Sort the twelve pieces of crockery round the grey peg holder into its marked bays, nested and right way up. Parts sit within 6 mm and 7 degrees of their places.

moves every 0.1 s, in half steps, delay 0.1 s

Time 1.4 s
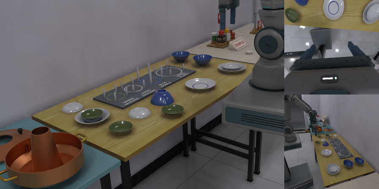C522 R588585644500600499554500584110e603486568

hold
B500500496
B500500487
B500500473
R502500501 B500500459
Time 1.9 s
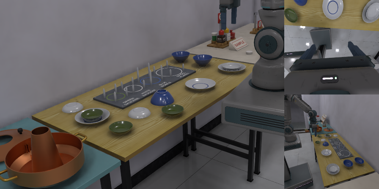C522 R591585645500600499557500582110e604486569

B500500447
B500500438
B500500430
B500500425
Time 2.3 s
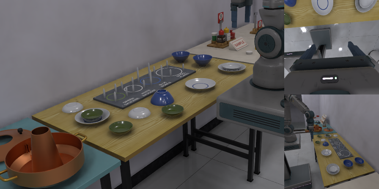C522 R608585649500600499570500571110e608486572

R503500500 B500500421
B500500420
B500500421
B500500426
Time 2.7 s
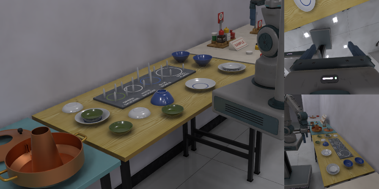C522 R632585649500600499584500554110e614486574

B500500432
B500500441
R499500502 B500500451
R497500500 B500500464
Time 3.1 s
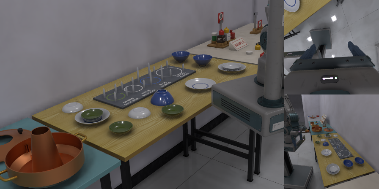C522 R650585646500600499593501538110e618486575

B500500476
hold
R499500502 B508500506
B523501524
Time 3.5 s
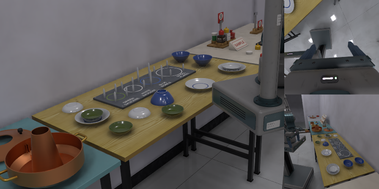C522 R654585645500600500594501534110e619486576

B540501540
R495502507 B549502548
R496500502 B549502548
B541502541
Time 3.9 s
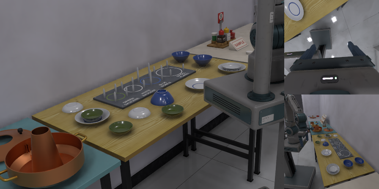C522 R633585666500600499589500546110e609486592

B526501524
hold
R506498495
hold
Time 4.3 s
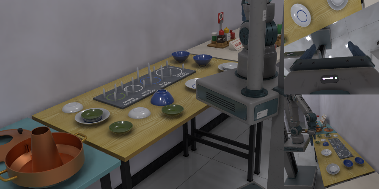C522 R626585672500600499587500549110e604486598

hold
R498502503
hold
hold
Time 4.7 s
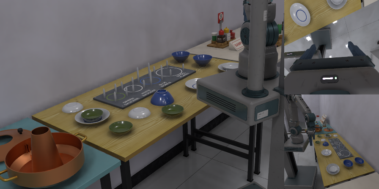C522 R626585672500600499587500549110e604486598

hold
R497518515500492500500
R494538530500484500500
R487558550500474500500
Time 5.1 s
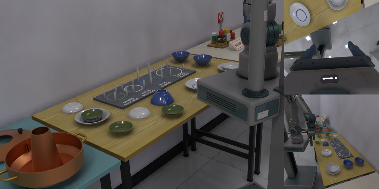C522 R626589675500600499584501554110e603487603

R483572562500466500500
R484580567500464500500
R484582567501464498500
R484580567503464500500
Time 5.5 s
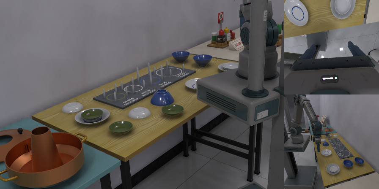C522 R622605688500600499568501573110e598494623

R483580566502462501500
R483582569500462500500
R483582569500464500500
R484582567503464500500
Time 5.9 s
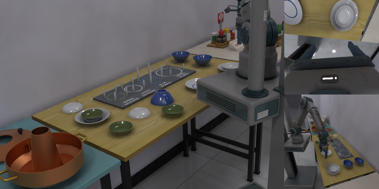C522 R619622703500600499546501589110e597505642

R484582567503464500500
R483584566502464501500
R483586566500464500500
R486586561501466498500e502576563
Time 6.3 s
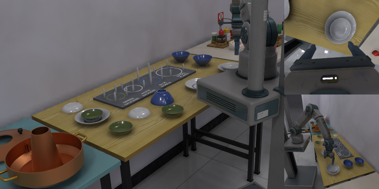C522 R615640716500600499521501598110e599519657

R486582554503470500500e501574554
R489566536502480501500
R495548521502488501500
R499524509
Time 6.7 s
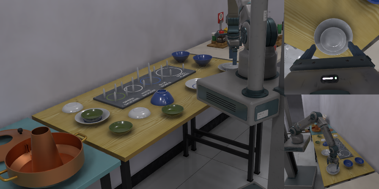C522 R613654725500600500505500600110e600532666

R499508502
hold
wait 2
R496514502
R492526504
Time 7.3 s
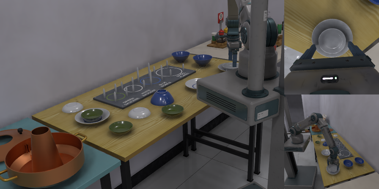C522 R613656725500600500504500600110e600534667

R492530504
R496522502
R498514499
hold
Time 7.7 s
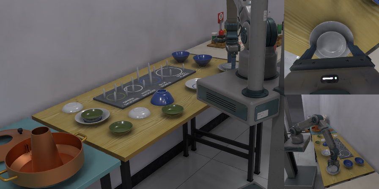C522 R612661726500600500504500600110e600537669

R502500501
R500500500500500500460
R500500500500500500460
R498500499500500500460
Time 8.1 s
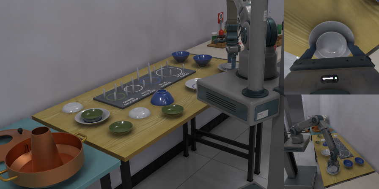C522 R612661726500600500504500600100e600537669

R500500500500500500490
R500496500500500500490
R500476500500500500490
R500456500
R500446500
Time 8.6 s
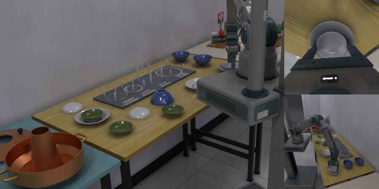C522 R612658726500600500504500600100e600534667

R500450500
R500468500
hold
hold
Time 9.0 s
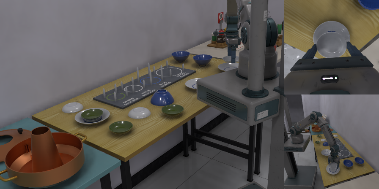C522 R612650726500600500504500600100e599530665

hold
R489482495500498500500
R471466489500494500500
R439462479500490500500
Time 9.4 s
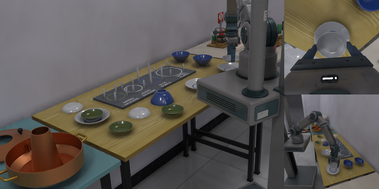C522 R609647725500600500503500600100e598527663

R413468468500484500500e449464469
R399474463500482500500
R396480461500480500500
R393486461500480500500
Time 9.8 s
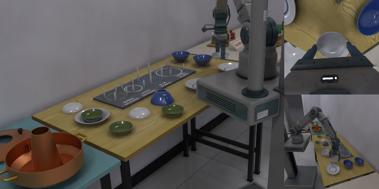C522 R589641718500600500490500600100e587520656

R393490461500480500500
R393492461500480500500
R394492459498480499500
R393490461500482500500
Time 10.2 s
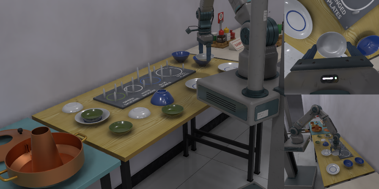C522 R567639709500600500476500597100e577517650

R394492459499482502500
R394492459499480502500e448498470
R393492461500480500500e446500469
R391492460500480500500e449502471
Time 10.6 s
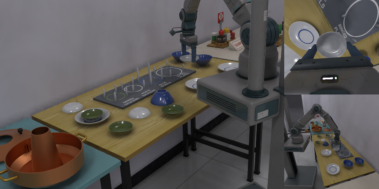C522 R545638701500600500462500593100e566516644

R393492461500480500500
R393492461500480500500
R394492459500480500500
R394492459500480500500
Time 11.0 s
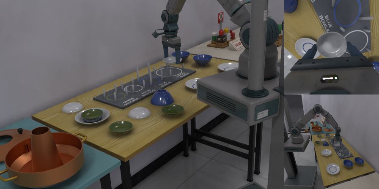C522 R522636693501600500449500586100e557518639

R394492459499482502500
R393494461500482503500
R393494461502480501500
R394500459500480500500
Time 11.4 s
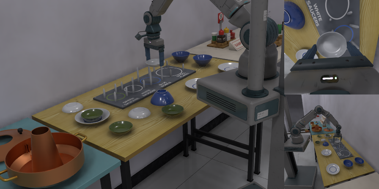C522 R500635684500600500437500578100e547522635

R396508461500480500500e446540479
R401524464500482500500
R411536466500484500500
R440544477499490502500
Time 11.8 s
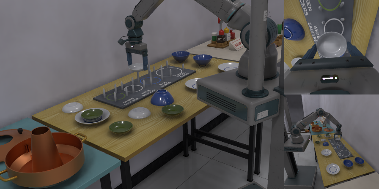C522 R479639676501600500428501569100e536532631

R471542489500494503500
R492526497
hold
hold
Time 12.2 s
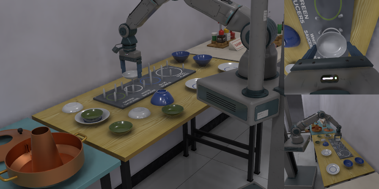C522 R475645675500600500426500567100e533537632

hold
hold
R503514502
R504530501
R504544501
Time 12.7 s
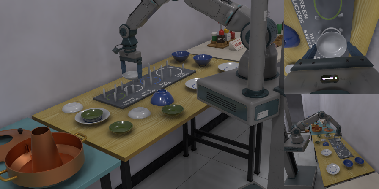C522 R475648675500600500426500567100e533538633

R502546501
R500544500
R500536500
R500526500
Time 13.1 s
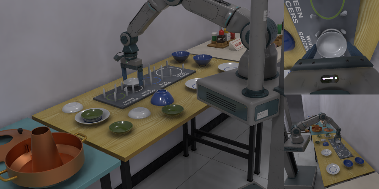C522 R475657675500600500426500567100e531544634

R502520501
R502512501
hold
R503504502
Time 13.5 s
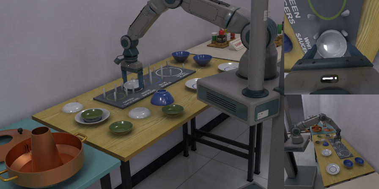C522 R475659675499600500426499567100e531546635

hold
R500500500
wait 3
R500500500500500500511
hold
hold
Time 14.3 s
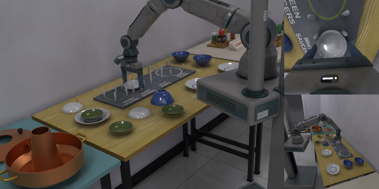C522 R475659675500600500426500567110e530546635

hold
hold
hold
R502480501
R506460499
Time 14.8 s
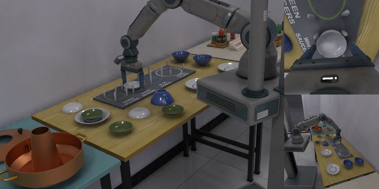C522 R475658675500600500426500567110e531545635

R517448480
R528452454
R538470429
R547490413
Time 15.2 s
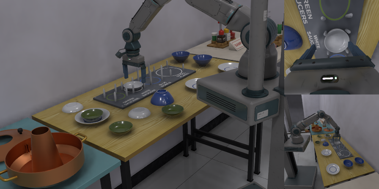C522 R481649667499600500426499567110e535532629

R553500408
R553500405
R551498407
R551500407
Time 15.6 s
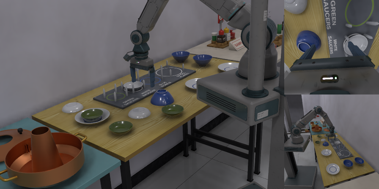C522 R492649647499600500426499567110e538521620

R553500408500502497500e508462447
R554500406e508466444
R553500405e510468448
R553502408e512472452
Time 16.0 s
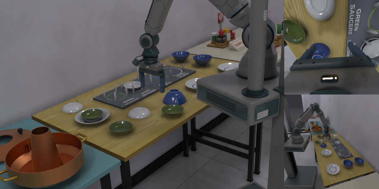C522 R503649627500600501426500568110e540513609

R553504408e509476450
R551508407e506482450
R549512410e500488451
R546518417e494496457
